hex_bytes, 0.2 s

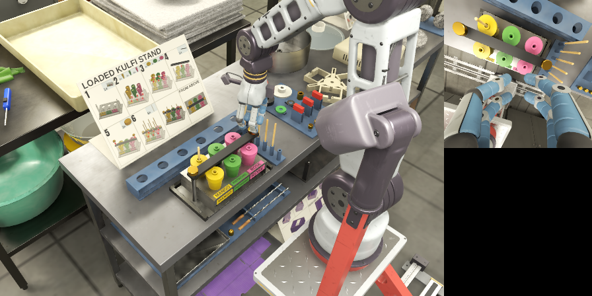R 84 752 864, -1 100 -1, 39 1 92, 20, tips 18 -18 147, 18 18 147, -18 19 147, -18 -18 146. Camera 992, 0 70 71, 100 0 0

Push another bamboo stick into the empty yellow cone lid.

73D9E98CF800800800D67800800800800800800800800800800800800
